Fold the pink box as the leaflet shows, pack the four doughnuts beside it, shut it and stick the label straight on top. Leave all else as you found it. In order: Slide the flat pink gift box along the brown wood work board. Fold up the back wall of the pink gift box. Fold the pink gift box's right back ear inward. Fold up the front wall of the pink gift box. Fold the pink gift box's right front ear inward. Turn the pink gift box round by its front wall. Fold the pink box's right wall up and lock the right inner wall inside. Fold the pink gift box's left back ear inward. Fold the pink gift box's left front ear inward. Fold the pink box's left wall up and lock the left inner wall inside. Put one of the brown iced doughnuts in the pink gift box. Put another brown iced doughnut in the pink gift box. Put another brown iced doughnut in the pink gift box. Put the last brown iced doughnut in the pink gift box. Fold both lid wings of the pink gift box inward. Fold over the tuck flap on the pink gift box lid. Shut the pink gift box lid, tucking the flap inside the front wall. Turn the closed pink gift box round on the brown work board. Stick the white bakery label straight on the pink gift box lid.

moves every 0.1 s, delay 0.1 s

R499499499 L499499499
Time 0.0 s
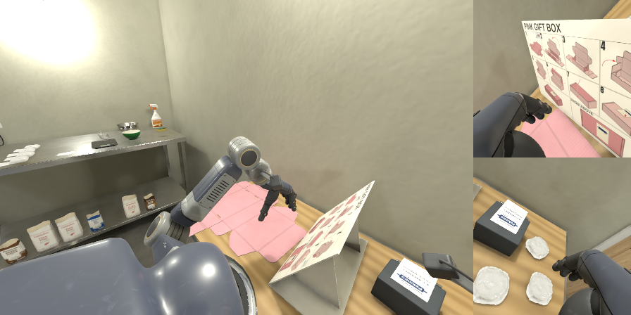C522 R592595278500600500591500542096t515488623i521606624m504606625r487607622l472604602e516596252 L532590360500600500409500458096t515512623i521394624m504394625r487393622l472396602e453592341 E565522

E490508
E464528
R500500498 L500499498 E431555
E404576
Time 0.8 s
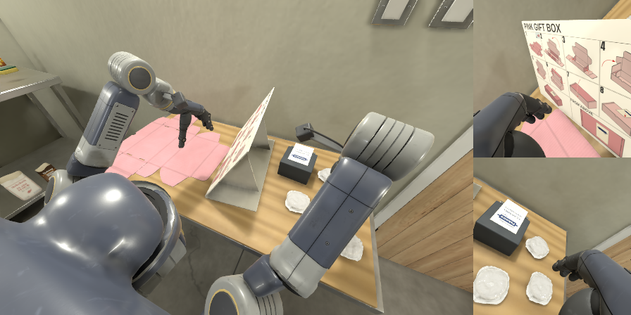C545 R556586319500600499559500581096t515488623i521606624m504606625r487607622l472604602e502587259 L463581362500600500441500419096t515512623i521394624m504394625r487393622l472396602e404584307 E536545

hold
hold
hold
hold
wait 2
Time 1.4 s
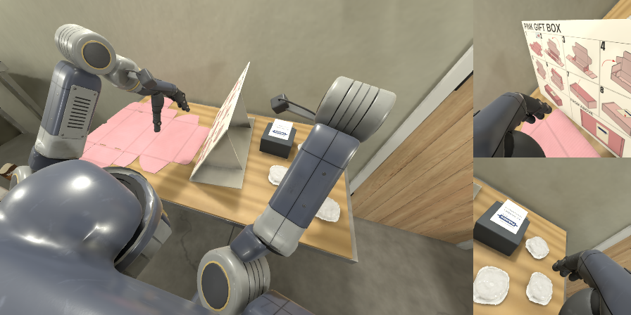C549 R548585325500600499552500585096t515488623i521606624m504606625r487607622l472604602e499586260 L452580359500600500448500415096t515512623i521394624m504394625r487393622l472396602e398582300 E531549

E488500
E462500
E430500
E405500
E398500
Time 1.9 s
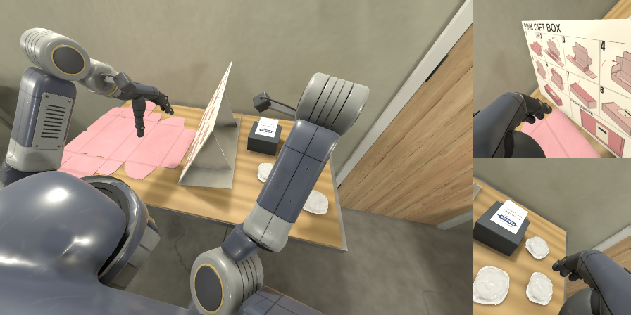C549 R535585330500600500541500591096t515488623i521606624m504606625r487607622l472604602e495586260 L436580352500600500459500409096t515512623i521394624m504394625r487393622l472396602e390582286 E524549

E413500
E444500
hold
hold
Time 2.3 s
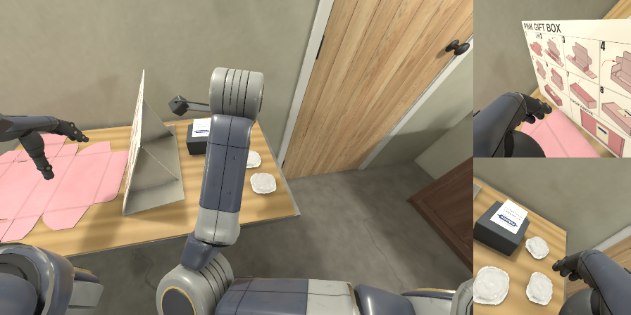C549 R495585336500600500504500600096t515488623i521606624m504606625r487607622l472604602e485586256 L395580319500600500497500400096t515512623i521394624m504394625r487393622l472396602e377582241 E502549

hold
hold
hold
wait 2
B494504501
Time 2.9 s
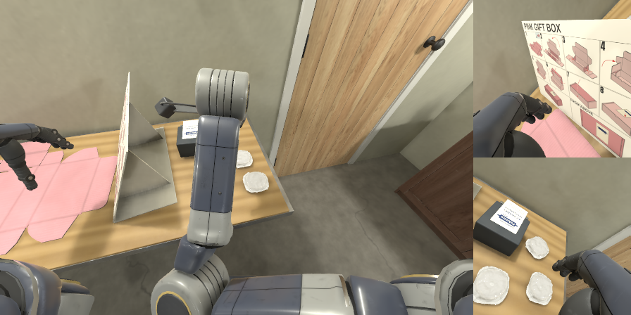C549 R492585336500600500500500600096t515488623i521606624m504606625r487607622l472604602e484586255 L392580315500600500500500400096t515512623i521394624m504394625r487393622l472396602e377582236 E500549

B484510503
B473518505
B463524508
B455529509
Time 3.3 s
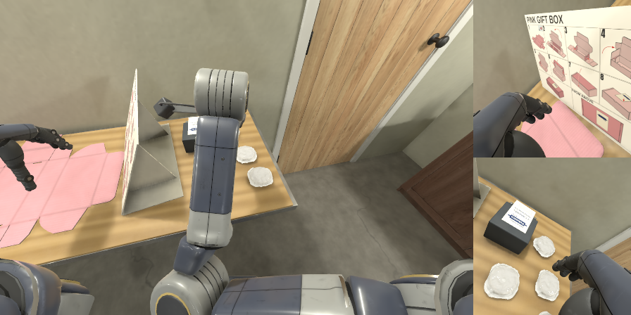C549 R491585335500600499500501600096t515488623i521606624m504606625r487607622l472604602e484586256 L392579314500600500500500400096t515512623i521394624m504394625r487393622l472396602e377582237 E500549

B450532510
B448534510
B448534510
B451532510
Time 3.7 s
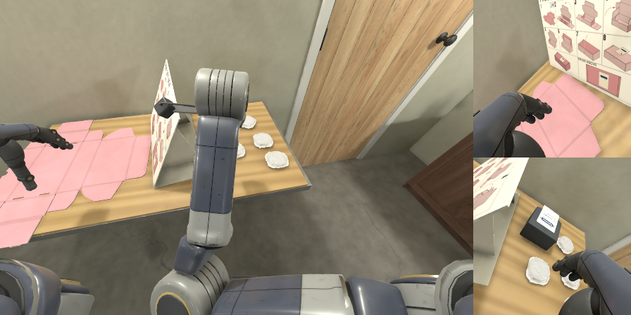C549 R492585336500600500500500600096t515488623i521606624m504606625r487607622l472604602e486586258 L392580315500600500500500400096t515512623i521394624m504394625r487393622l472396602e379582239 E500549

B456529509
B464524508
B473518505
B483511503
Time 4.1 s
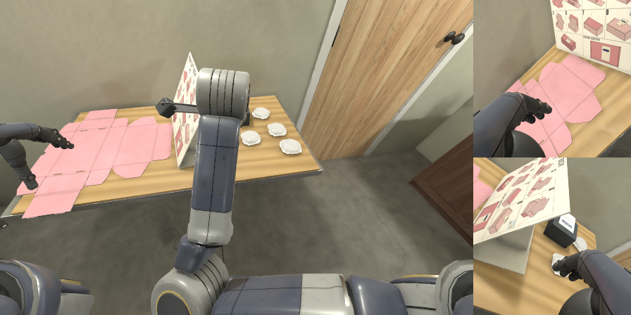C548 R492585336501600500500500600096t515488623i521606624m504606625r487607622l472604602e486586258 L393580315500600500500500400096t515512623i521394624m504394625r487393622l472396602e378582239 E500549

B493505501
B500504501
B504509502
B505516503
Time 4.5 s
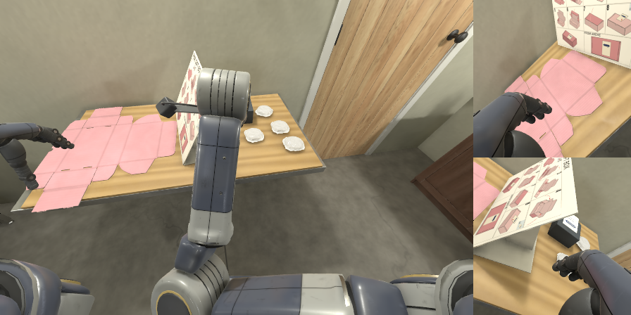C549 R492585336500600500500500600096t515488623i521606624m504606625r487607622l472604602e483586256 L392579315500600500500500400096t515512623i521394624m504394625r487393622l472396602e376582236 E500549

B505523504
B506530505
B508535506
B510540507
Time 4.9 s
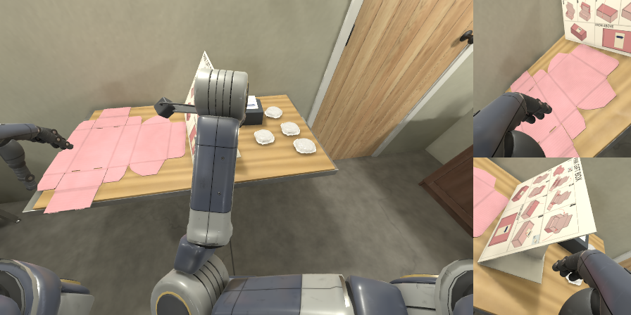C549 R491585336500600500500500600096t515488623i521606624m504606625r487607622l472604602e485586255 L392580315500600500500500400096t515512623i521394624m504394625r487393622l472396602e378582236 E500549

B511544508
B512549508
B513553509
B513556510
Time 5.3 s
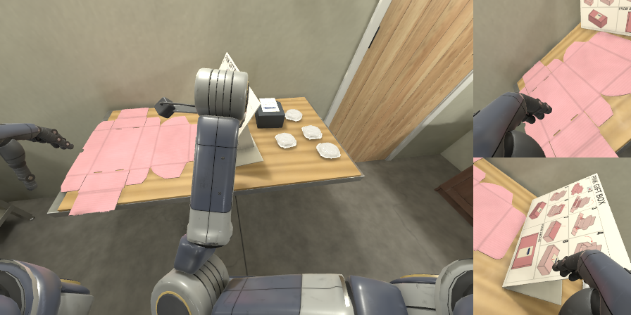C549 R491585336500600500500500600096t515488623i521606624m504606625r487607622l472604602e486586255 L392580315500600500500500400096t515512623i521394624m504394625r487393622l472396602e379582236 E500549

B514559511
B515561510
B515562510
B515563511
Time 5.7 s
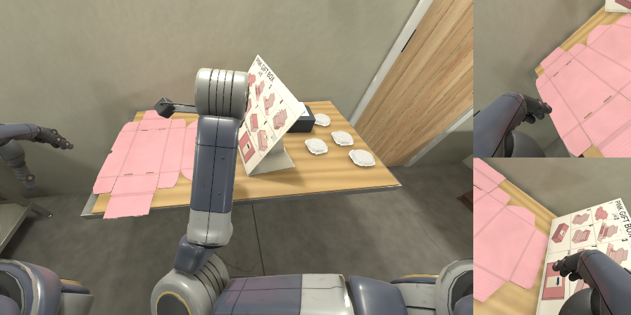C549 R491585336500600500500500600096t515488623i521606624m504606625r487607622l472604602e487586255 L392580315500600500500500400096t515512623i521394624m504394625r487393622l472396602e380582236 E500549

B515563511
B515563511
B514561511
B514559511
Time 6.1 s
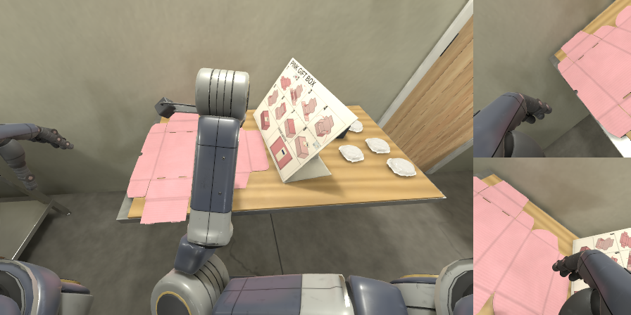C549 R492585336500600500500500600096t515488623i521606624m504606625r487607622l472604602e487586255 L392580315500600500500500400096t515512623i521394624m504394625r487393622l472396602e380582236 E500549

B514556510
B513553509
B512549508
B511545508
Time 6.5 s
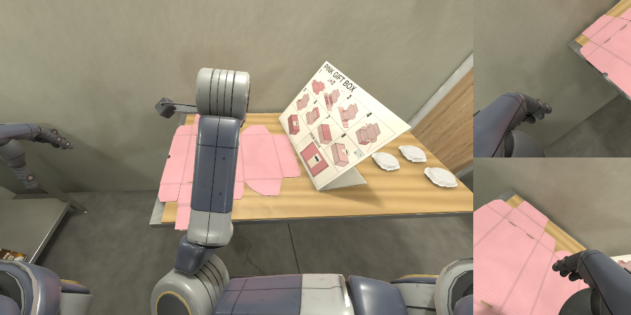C549 R492585336500600500500500600096t515488623i521606624m504606625r487607622l472604602e487586255 L392580315500600500500500400096t515512623i521394624m504394625r487393622l472396602e380582236 E500549

B510540507
B508535506
B507529505
B506523504
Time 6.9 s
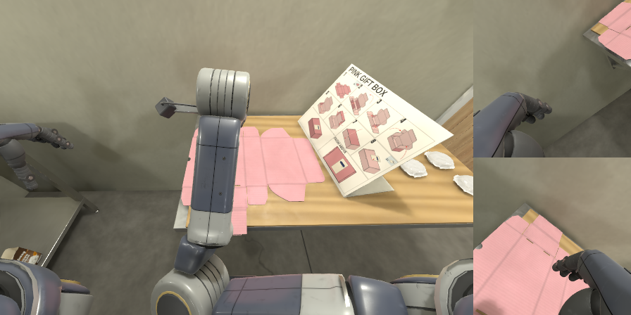C549 R492585336500600500500500600096t515488623i521606624m504606625r487607622l472604602e486586255 L393580315500600500500500400096t515512623i521394624m504394625r487393622l472396602e379582236 E500549

B504517503
B502510502
B501504501
hold
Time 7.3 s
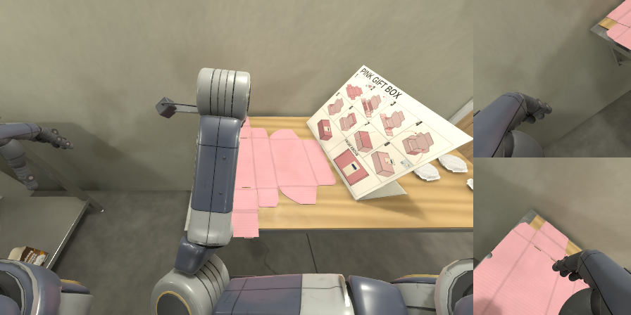C549 R492585336501600500500500600096t515488623i521606624m504606625r487607622l472604602e485586255 L393580315500600500500500400096t515512623i521394624m504394625r487393622l472396602e377582236 E500549

hold
hold
hold
hold
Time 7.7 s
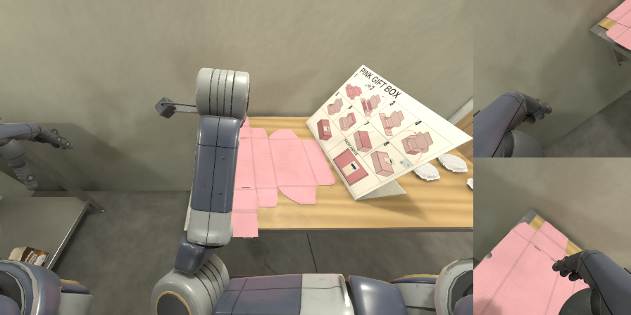C549 R492585336500600500500500600096t515488623i521606624m504606625r487607622l472604602e484586255 L392580315500600500500500400096t515512623i521394624m504394625r487393622l472396602e376582236 E500549

Lt517491502i501493497m500497500
Lt548461497i502480490m500484497r499492498l499498499
Lt559431479i504471482m500471491r498479491l496494496
Lt536413459i505470476m500463482r496474486l492488490
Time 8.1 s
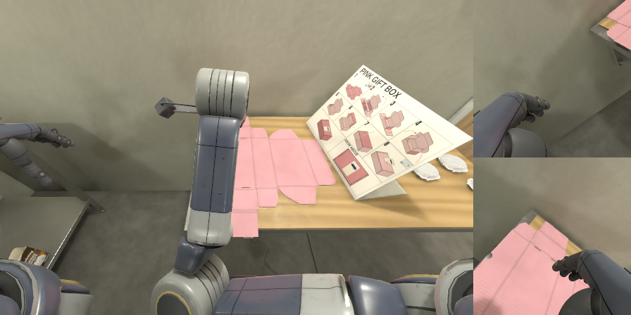C549 R492585336500600500500500600096t515488623i521606624m504606625r487607622l472604602e484586255 L392580315500600500500500400093t551490624i522382619m504383624r487388620l471394602e376582236 E500549

Lt497422456m500471481r496474481l491486488
Lt481452471m500486489l492487487
Lt484481489i501497496m501494494r499494495l496495494
Lt491496501i501502502m501506505r500501502l498498497
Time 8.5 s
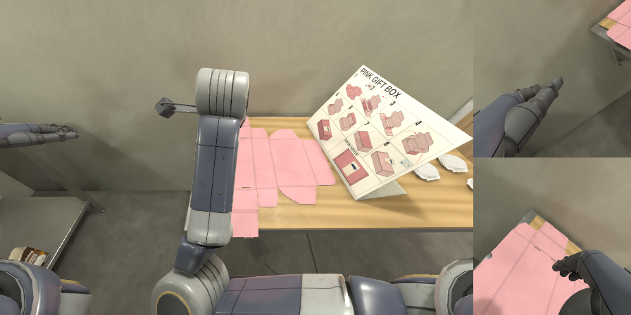C549 R492585336500600500500500600096t515488623i521606624m504606625r487607622l472604602e484586255 L392580315500600500500500400032t564401576i526360602m504349605r483358601l462380589e377582236 E500549

Lt493506509i502508508m500552523r501523515l500508506
Lt488513514i502516512m500599502r504577514l506544515
Lt480518514i502523514m501596458r507599475l514576493
Lt478515509m502555442r506572441l516569458
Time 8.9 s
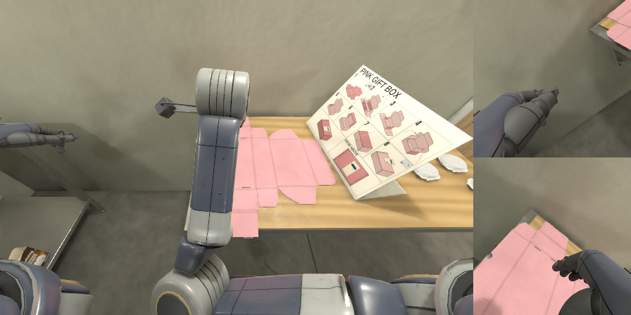C549 R492585336500600500500500600096t515488623i521606624m504606625r487607622l472604602e484586255 L392580315500600500500500400000t551409589i528375614m504430620r485414621l464411607e377582236 E500549

Lt485506502r503526446l516531450
Lt495503499i500500499l505504473
Lt500503501i500500499m500500493l500500492
Lt500502501i500499499m500499495r500500498l500500498
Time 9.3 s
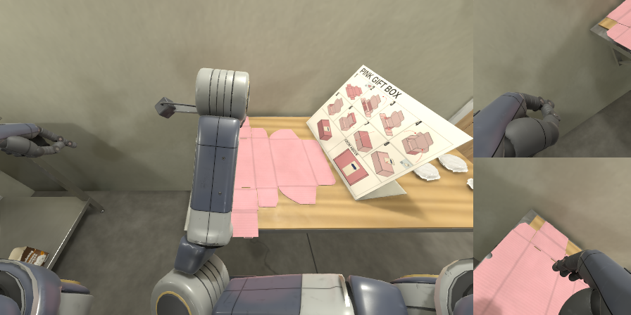C549 R492585336500600500500500600096t515488623i521606624m504606625r487607622l472604602e484586255 L392580315500600500500500400000t534419593i529391623m505461568r490463560l478463558e377582236 E500549

Rt518509502i501507497m500503500r500501500 Lt499502501r500499499l500500498
Rt548539497i502520490m500516497r499508497l499502499 Lt499501500l500500498
Rt559569479i504529482m500529491r498521491l496506496
Rt536587459i505530476m500537482r497525486l492512490 Ll500499499
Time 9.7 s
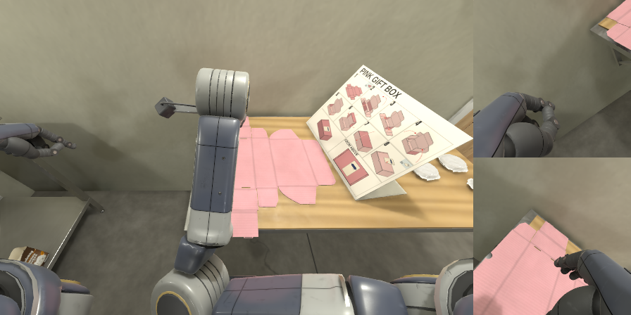C549 R492585336500600500500500600093t551510624i522618619m504617624r487612620l471605602e484586255 L392580315500600500500500400000t533421595i528394624m505460564r490462559l478463555e377582236 E500549

Rt497578456m501529481r496526482l491514488
Rt481548471l492513487
Rt483519490i500503496m500506494r499506495l496505494
Rt491504501i501498502m500494506r500498502l498502497
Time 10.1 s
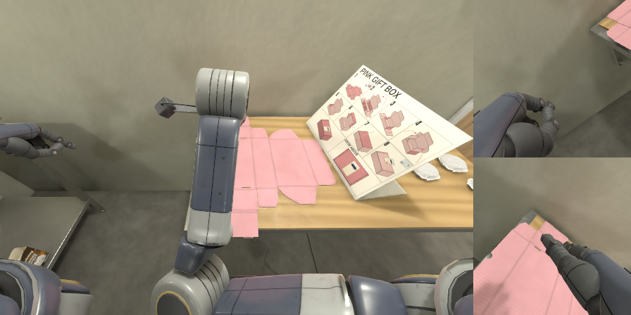C549 R492585336500600500500500600032t564599576i526640602m505652604r483642601l461620589e484586255 L392580315500600500500500400000t533422595i528394624m505460564r490462559l478462555e377582236 E500549

Rt493494509i502492508m500452524r501471517l500492506
Rt488487514i503484512m500403506r505420511l506456515
Rt480482514i502477514m501401456r507402469l514424493
Rt478485509m502442438r505432443l516431458
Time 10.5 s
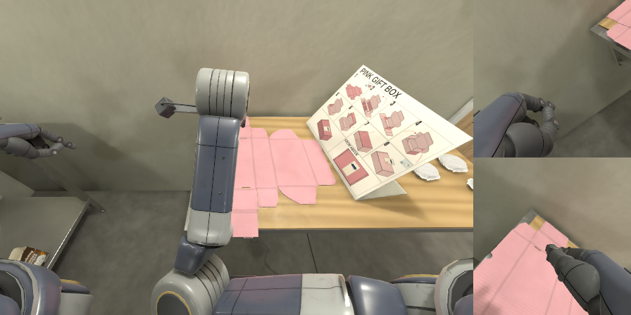C549 R492585336500600500500500600000t551591589i529625614m504574622r486581620l464589607e484586255 L392580315500600500500500400000t533422595i528394624m505460564r490462559l478462555e377582236 E500549

Rt486491503r502478449l515469450
Rt495497499i500500499l505496473
Rt499497500i500500499m500501496l499501491
Ri500502498r500500498
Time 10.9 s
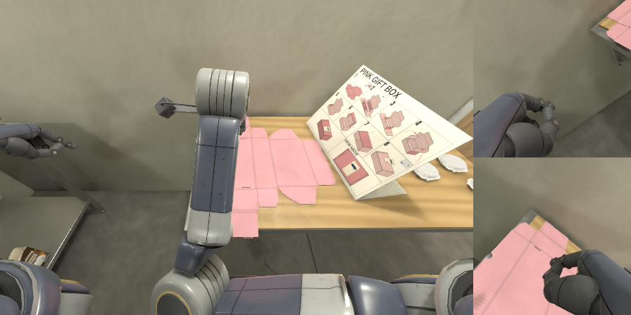C549 R492585336500600500500500600000t533580593i528608623m506540565r490537561l478537558e484586255 L392580315500600500500500400000t533422594i528394624m505460564r490462559l478462555e377582236 E500549

R501498501501500500500r500501498l500500498
R500494505502499501500i501504498l501500498
R498489510505498501500e503501511
R497485516507497501500e505504516
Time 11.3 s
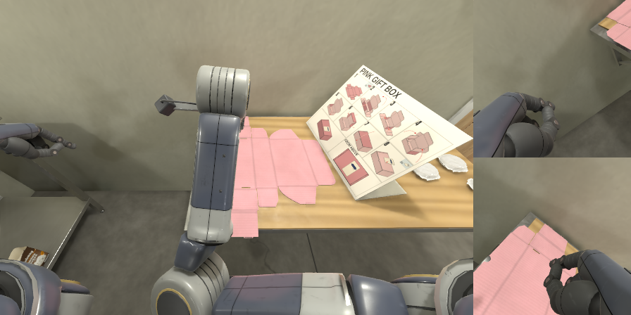C549 R491583338500600502499498600000t533578594i528607624m506541564r490538558l478537555e484585256 L392580315500600500500500400000t533422595i528394624m505460564r490462559l478462555e377582236 E500549

R496480521510495502500e506503520
R494475526512494502500e509504525
R493471529513493501500e511502529
R493469530514492500500e515503533
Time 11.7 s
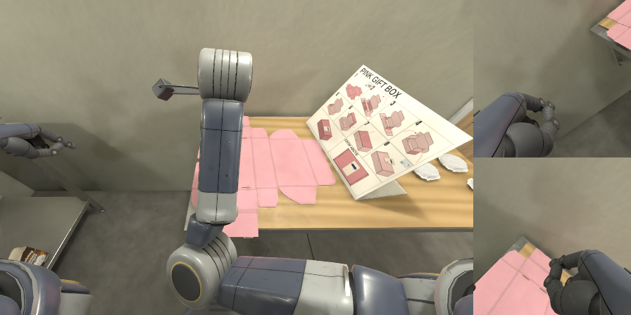C549 R489574349497598517492483598000t533578594i529606624m506541564r490538558l478537554e487587265 L392580315500600500500500400000t533422595i528394624m505460564r490462559l478462555e377582236 E500549

R493468531516491500500e519505535
R493469532516490499500e523505536
R492472532515489497500e527504538
R492477531514488496500e532504539
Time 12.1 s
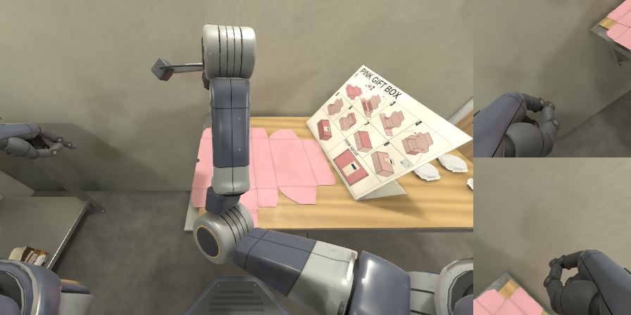C549 R485560364496592538478462590000t533578594i529606624m506541564r490538558l478537554e494588280 L392580315500600500500500400000t533422594i528394624m505460564r490462559l478462555e377582236 E500549

R494484530512488495500i500504498e536505537
R497493530509488494500e541504535
R500503530506488493500e546504533
R504513530504489494500e549504530
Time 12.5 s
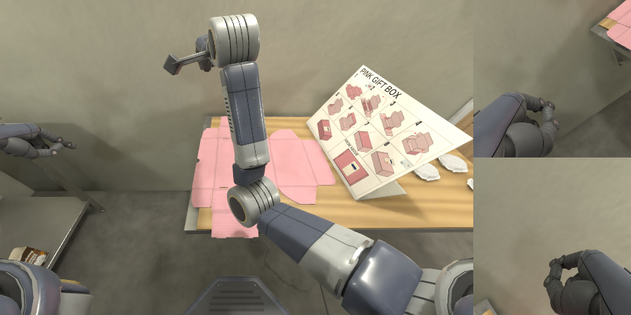C549 R482555378496586551458453578000t533578594i528606624m506541564r490538558l478537554e510590296 L392580315500600500500500400000t533422594i528394624m505460564r490462559l478462555e377582236 E500549

R509522530501490495500e551505525
R515531530498492496500e552504520
R523538529496495497500e553503516
R530544527493497498500e553502511
